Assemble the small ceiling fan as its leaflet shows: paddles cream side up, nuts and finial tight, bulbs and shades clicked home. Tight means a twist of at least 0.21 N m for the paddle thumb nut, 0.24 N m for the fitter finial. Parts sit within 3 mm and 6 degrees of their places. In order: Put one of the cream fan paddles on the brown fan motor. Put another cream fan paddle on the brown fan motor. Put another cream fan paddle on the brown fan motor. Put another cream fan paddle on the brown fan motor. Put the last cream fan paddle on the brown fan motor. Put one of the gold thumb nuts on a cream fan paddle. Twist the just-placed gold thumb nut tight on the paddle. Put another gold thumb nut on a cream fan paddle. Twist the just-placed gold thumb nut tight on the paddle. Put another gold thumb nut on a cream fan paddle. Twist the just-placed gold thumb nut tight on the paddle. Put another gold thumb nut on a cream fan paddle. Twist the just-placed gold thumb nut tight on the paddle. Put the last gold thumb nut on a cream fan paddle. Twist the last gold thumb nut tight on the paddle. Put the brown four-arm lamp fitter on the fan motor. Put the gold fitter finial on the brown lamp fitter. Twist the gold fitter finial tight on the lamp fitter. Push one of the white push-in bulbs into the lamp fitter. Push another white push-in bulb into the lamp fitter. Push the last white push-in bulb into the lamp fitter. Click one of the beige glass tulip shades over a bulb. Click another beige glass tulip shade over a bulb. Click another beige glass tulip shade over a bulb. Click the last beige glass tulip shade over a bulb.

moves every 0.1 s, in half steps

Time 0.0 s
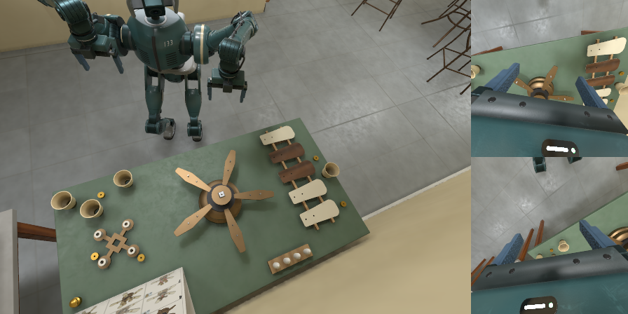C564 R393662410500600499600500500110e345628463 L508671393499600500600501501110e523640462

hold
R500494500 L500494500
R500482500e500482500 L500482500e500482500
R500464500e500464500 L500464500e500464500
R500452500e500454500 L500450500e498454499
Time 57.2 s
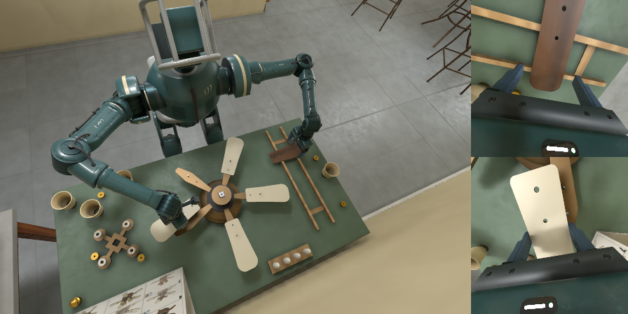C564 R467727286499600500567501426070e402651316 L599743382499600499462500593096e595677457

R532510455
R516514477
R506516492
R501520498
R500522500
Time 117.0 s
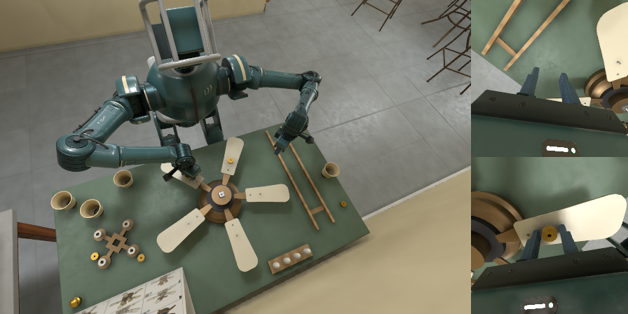C564 R472732335500600499408501539037e406646317 L569712363500600500445500417040e599675430

R500500500500382500500
R500498500500380500500
R500500500500382500500
R500500500500382500500e495512496
R500500500500382500500
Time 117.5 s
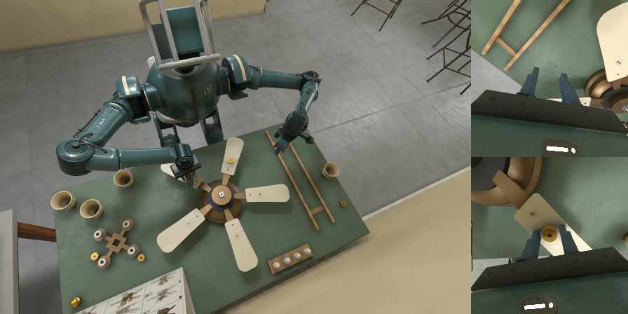C564 R472732335500600499422499438037e405650316 L569712363500600500445500417040e599675430

R500500500500380500500
R500500500500382500500e495512496
R500500500500382500500
R500498500500382500500
R500500500500382500500e497512497
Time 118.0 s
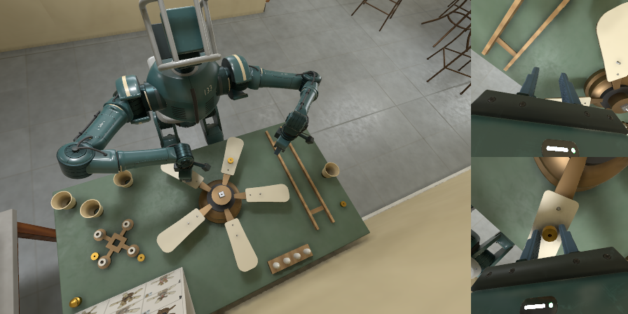C564 R472732335500600499517499401037e404653315 L569712363500600500445500417040e599675430

R500500500500382500500
R500500500500382500500e496506498
R500500500500382500500
R500500500500382500500
R500500500502382501500e499510497
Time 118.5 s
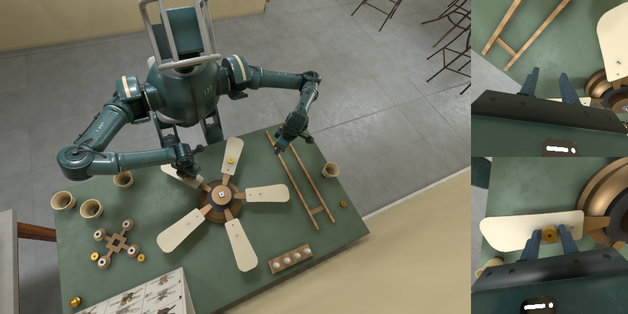C564 R472732335500600499595499468037e403656314 L569712363500600500445500417040e599675430

R500500500500382500500
R500500500500382500500
R500500500500384500500e496504498
R500498500500400500463
R500498500500444500500
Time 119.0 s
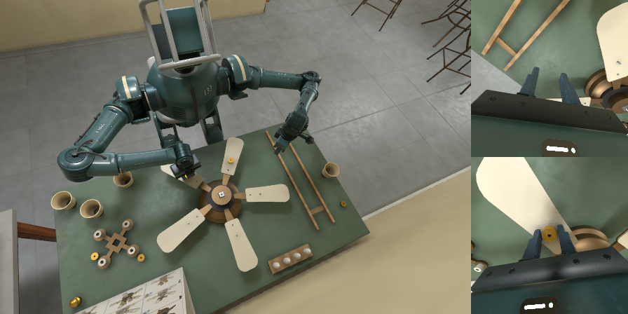C564 R472732335500600499580501560027e402658314 L569712363500600500445500417040e599675430

R500500500500482500500
R500500500500498500500
R500500500500518500500
R500500500500562500500
R500502500500600500500
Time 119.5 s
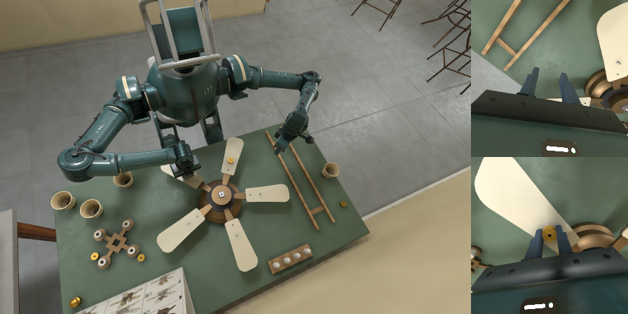C564 R472732335500600499593500538025e402658314 L569712363500600500445500417040e599675430

R500502500500618500500e506490502
R500502500500620500500
R500502500500620500500
R500502500500620500500e503488503
R500502500500620500500
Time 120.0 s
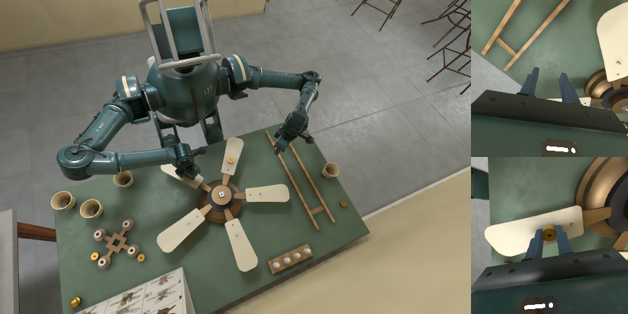C564 R472732335500600499577499436025e403656314 L569712363500600500445500417040e599675430

R500502500500618500500
R500502500500620500500e504490502
R500502500500620500500
R500502500500620500500e505484504
R500502500500620500500
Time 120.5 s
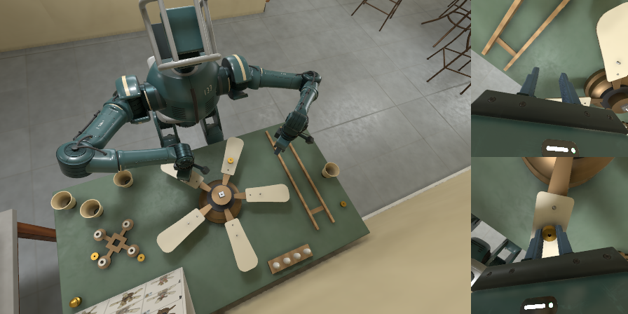C564 R472732334500600499480499402025e404652315 L569712363500600500445500417040e599675430

R500502500500620500500
R500502500500620500500e505486504
R499502502500618500500
R499502502500618500500
R499502502500618500500e507486505
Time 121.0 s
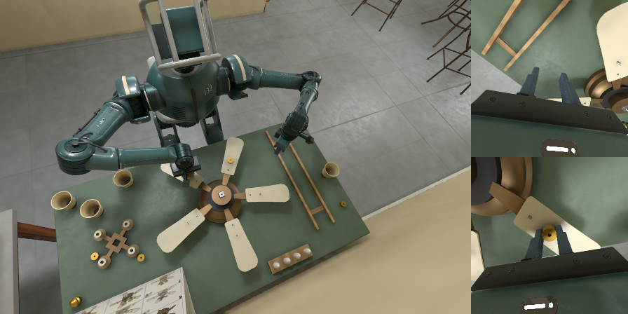C564 R472732334500600499404500472025e405649316 L569712363500600500445500417040e599675430

R499502502500618500500
R499502502500618500500e508482508
R500502500500620500500
R500502500500620500500
R500502500500602500500
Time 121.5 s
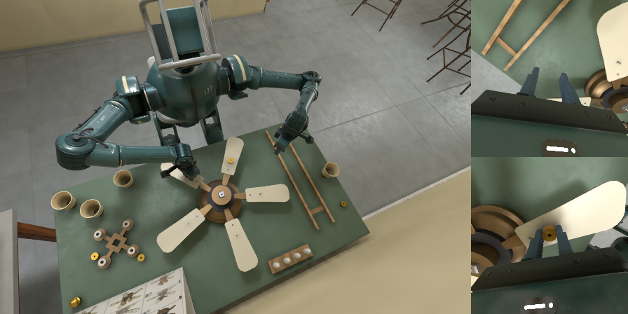C564 R472732334500600499429501571025e406645318 L569712363500600500445500417040e599675430

R500502500500556500500
R500502500500518500500
hold
hold
R500502500500500500512
hold
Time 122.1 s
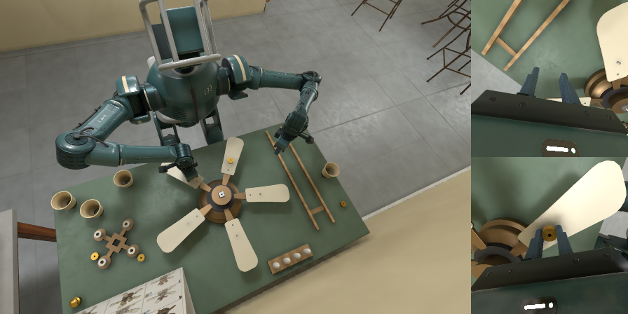C564 R472732334500600499442501581028e407644318 L569712363500600500445500417040e599675430

hold
R500500500500498500500
R500500500500480500500e502496501
R500500500500438500500
R502500501500400500500
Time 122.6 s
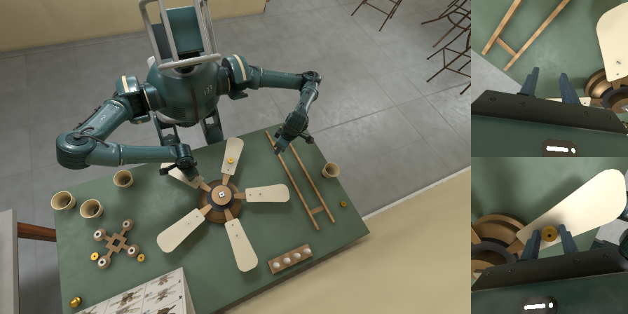C564 R472732334500600499427501568037e407644318 L569712363500600500445500417040e599675430

R500500500500386500500
R500500500500382500500e493514495
R500500500500380500500
R500500500500382500500
R500500500500382500500e492512494
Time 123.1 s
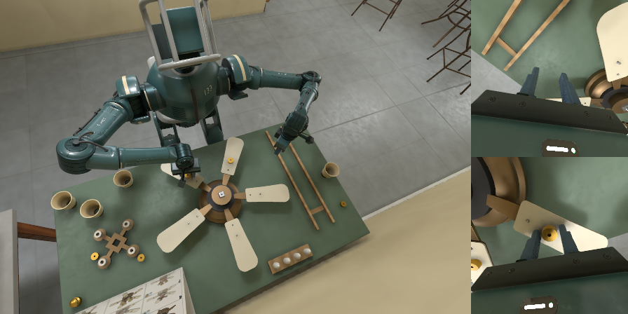C564 R472732334500600499405499470037e405649316 L569712363500600500445500417040e599675430

R500500500500382500500
R500500500500382500500
R500500500500382500500e495514496
R500500500500382500500
R500500500500382500500e497510497
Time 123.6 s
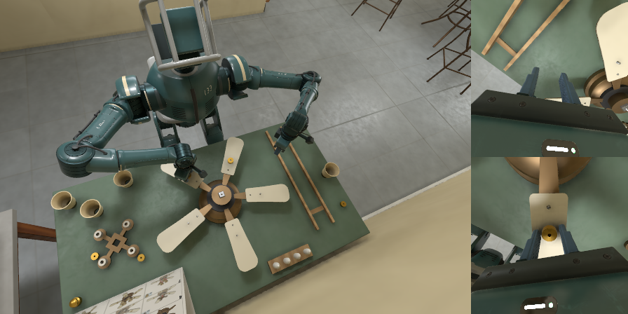C564 R472732335500600498481498402037e404652315 L569712363500600500445500417040e599675430

R500500500502382501500
R500500500502384501500
R500500500500382500500e494508498
R500500500500382500500
R500500500500382500500
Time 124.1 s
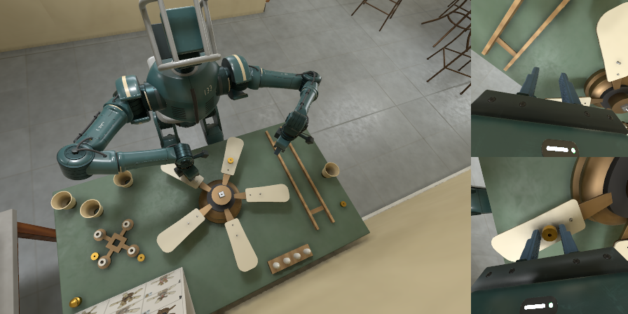C564 R472732335500600499577499436037e403655314 L569712363500600500445500417040e599675430

R500500500500380500500e499512497
R500500500500380500500
R500500500500380500500e498506499
R500500500502384501500
R500500500502400501463
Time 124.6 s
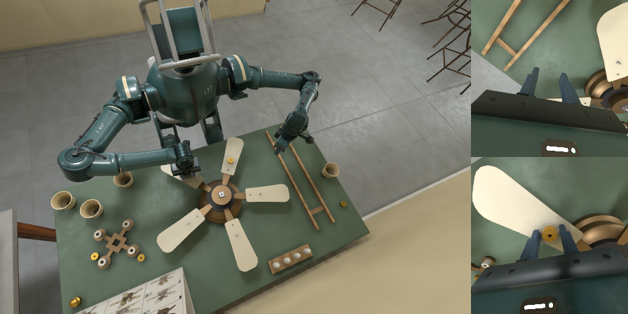C564 R472732335500600499593501537037e403658314 L569712363500600500445500417040e599675430

R500500500500444500500
hold
hold
hold
hold
R500500500500518500500
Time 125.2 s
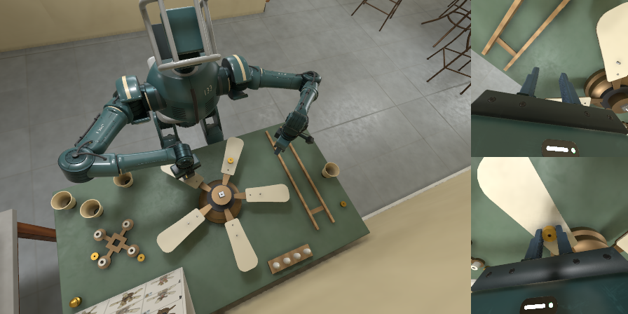C564 R472732335500600499581501559025e402659314 L569712363500600500445500417040e599675430

R500500500500562500500e504490502
R500500500500600500500
R500500500500614500500
R500500500500618500500e503488503
R500500500500620500500
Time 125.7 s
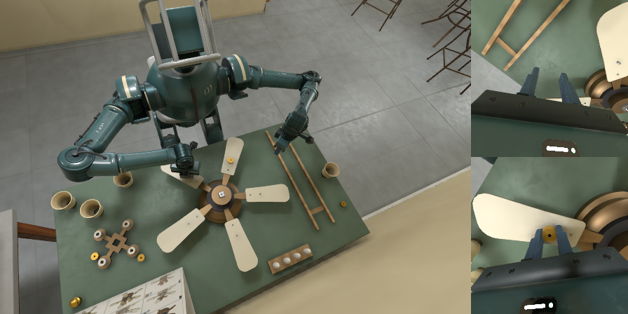C564 R472732335500600499598500482025e403657314 L569712363500600500445500417040e599675430

R500500500500620500500
R500500500500618500500e503488503
R500500500500618500500
R500500500500618500500
R500500500500618500500e503488503
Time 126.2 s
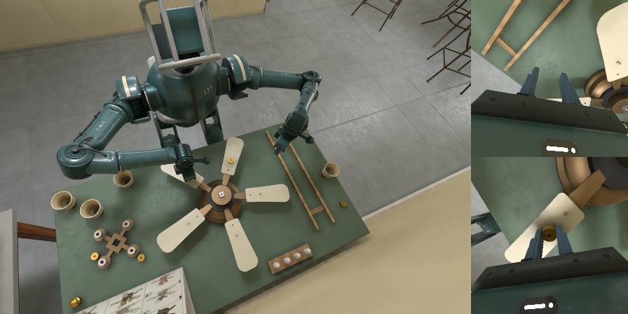C564 R472732334500600499531499405025e403654315 L569712363500600500445500417040e599675430

R500500500500618500500
R500500500500618500500
R500500500500618500500e505486504
R500500500500618500500
R500500500500618500500
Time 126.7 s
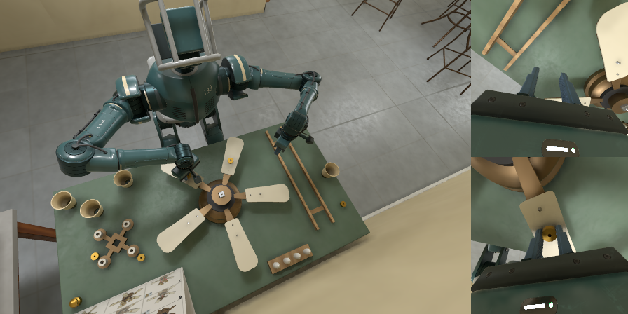C564 R472732334500600499431499427025e404651316 L569712363500600500445500417040e599675430

R500500500500620500500e507484505
R500500500500620500500
R500500500500620500500
R500500500500620500500e506482507
R500500500500618500500
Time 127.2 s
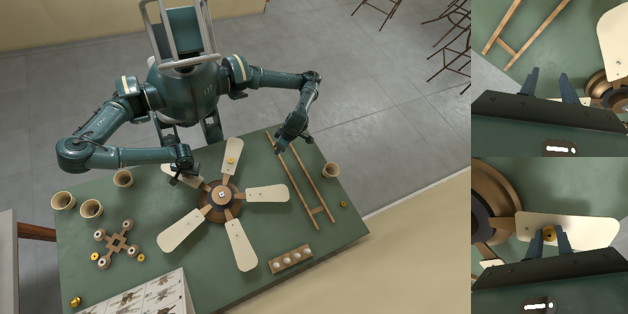C564 R472732334500600499403500526025e406647317 L569712363500600500445500417040e599675430

R500502500500618500500
R500502500500600500500
R500500500500558500500
hold
hold
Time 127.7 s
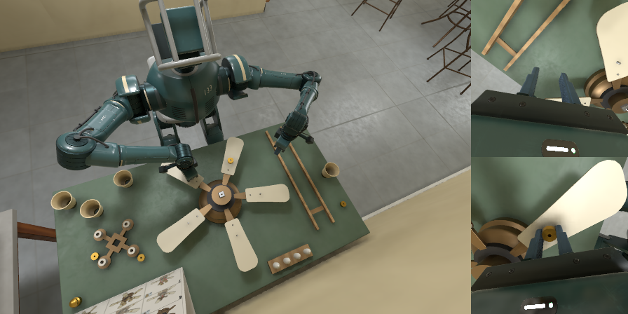C564 R472732334500600499442501581025e407644318 L569712363500600500445500417040e599675430

R500500500500498500512
hold
R500500500500500500500
hold
R500500500500498500500
R500500500500462500500e500500500
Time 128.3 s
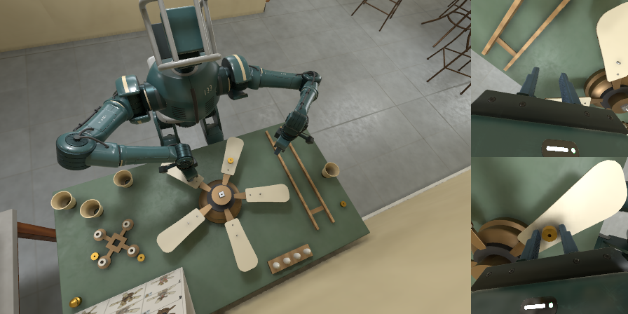C564 R472732334500600499441501581037e407644318 L569712363500600500445500417040e599675430

R500500500500416500500
R500500500500388500500
R500502500500382500500
R500502500500382500500e495514496
R500500500500382500500
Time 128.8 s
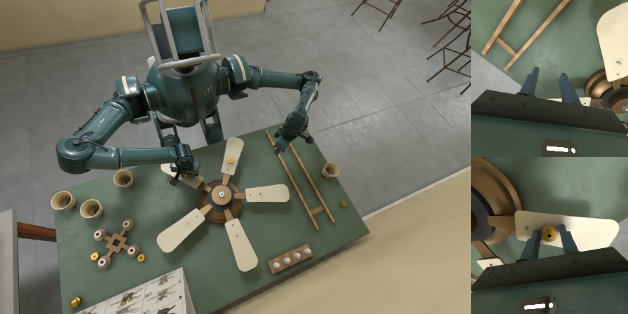C564 R472732334500600499400500502037e405648317 L569712363500600500445500417040e599675430

R500498500500382500500
R500500500500380500500e496514494
R500500500500382500500
R500500500500382500500
R500500500500382500500e497512497
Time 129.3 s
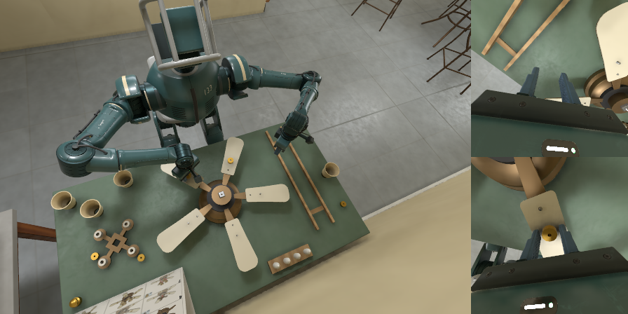C564 R472732334500600499451499413037e404652315 L569712363500600500445500417040e599675430

R500500500500382500500
R500500500500382500500
R500500500500382500500e496510498
R500500500500382500500
R500500500500380500500
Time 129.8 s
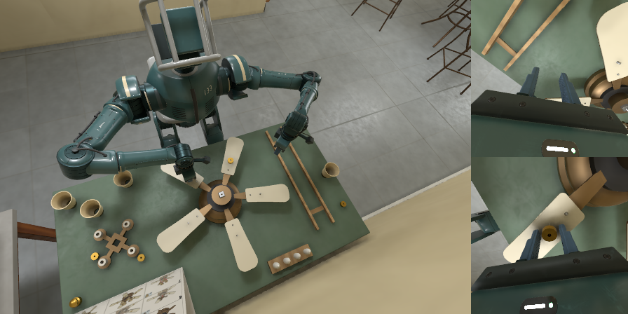C564 R472732334500600499553499415037e403655315 L569712363500600500445500417040e599676430

R500500500502382501500e499508497
R500500500500382500500
R500500500500382500500
R500502500500382500500e499508497
R500500500500382500500
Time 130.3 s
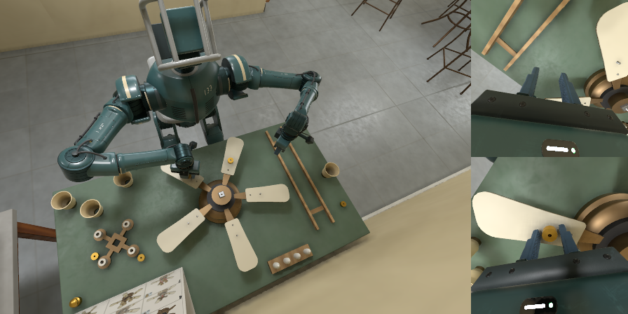C564 R472732334500600499600500505037e403657314 L569712363500600500445500417040e599675430

R500500500500384500463
R500500500500420500500
R500500500500466500500
R500500500500494500500
R500500500500502500500
